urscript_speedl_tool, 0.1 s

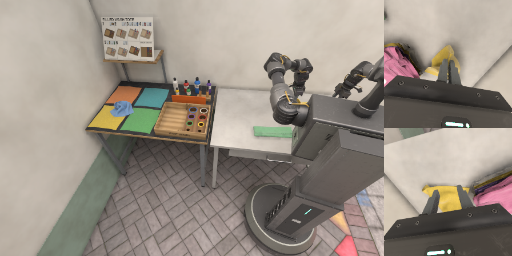R 994 943 1065, -15 99 7, -15 5 -99, 43. L 732 944 1108, 16 99 4, 14 -7 99, 4. Base. Camera 1855, -4 74 67, 100 6 0

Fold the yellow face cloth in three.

speedl(in_tool([-0.038, 0.043, 0.010, 0.03, 0.01, 0.22]), a=5) # right
rq_move(156) # right
speedl(in_tool([0.006, 0.034, 0.018, 0.04, -0.02, 0.27]), a=5) # left
rq_move(249) # left
set_base([0.000, 0.000, 0.00])
